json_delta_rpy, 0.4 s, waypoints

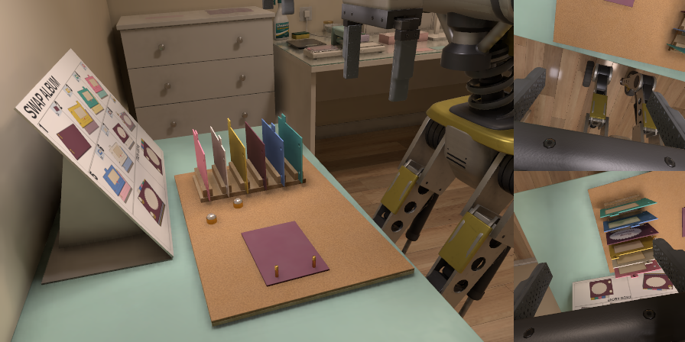R 392 -99 333, 0 0 -100, 1 100 0, 110. L 356 191 256, 1 -1 -100, 1 -100 1, 110. Base. Camera 651 676 404, -23 -86 -45, -96 28 -5

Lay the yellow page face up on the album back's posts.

{"right": {"position": {"x": 34.4, "y": 10.9, "z": -50.0}, "rotation": {"roll": -0.1, "pitch": 0.1, "yaw": -26.4}, "grip": 0.31}, "left": {"position": {"x": 31.6, "y": 1.3, "z": -10.0}, "rotation": {"roll": -12.7, "pitch": -10.8, "yaw": 16.5}}, "base": {"forward": 0.3, "left": 0.0, "turn_left": 0.0}}
